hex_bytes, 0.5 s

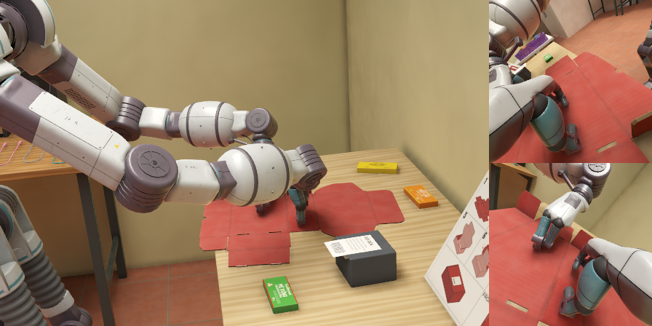R 88 809 1734, 1 99 15, 3 -15 99, 27, tips 25 25 134, 25 90 135, 9 54 93. L -22 821 1820, 0 100 -3, 1 3 100, 26, tips 24 -26 133, 25 -91 135, 8 -54 93. Base. Camera 823, -3 35 94, 100 8 0

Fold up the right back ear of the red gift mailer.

7FE7D079983E806807C757FF80D7F8800800800800800800800800800800800800BDD8017EE802800800800800800800800800800
